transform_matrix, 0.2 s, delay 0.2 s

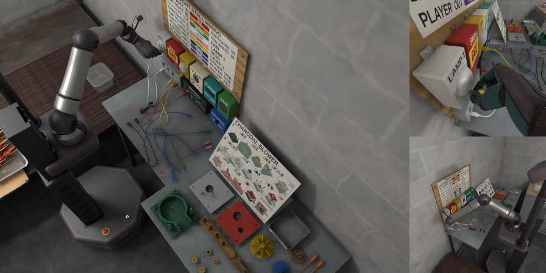R 668 200 208, 61 -4 -79, -7 -100 0, 0, tips 16 36 125, 17 57 126, 6 45 62, -11 43 56, -22 42 51. Base. Camera 27 -1000 1634, 32 39 -87, 79 -61 1
matrix: 0.789 -0.071 0.610 0.668 -0.056 -0.998 -0.043 0.200 0.611 0.000 -0.791 0.208; gripper: 0.000; thumb: 0.016 0.036 0.125; index: 0.017 0.057 0.126; middle: 0.006 0.045 0.062; ring: -0.011 0.043 0.056; little: -0.022 0.042 0.051
base: 0.000 0.000 0.000

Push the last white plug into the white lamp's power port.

matrix: 0.787 -0.083 0.611 0.674 -0.066 -0.997 -0.050 0.201 0.614 -0.001 -0.790 0.208; thumb: 0.020 0.061 0.115; index: 0.021 0.031 0.114; ring: -0.011 0.044 0.055; little: -0.021 0.041 0.051
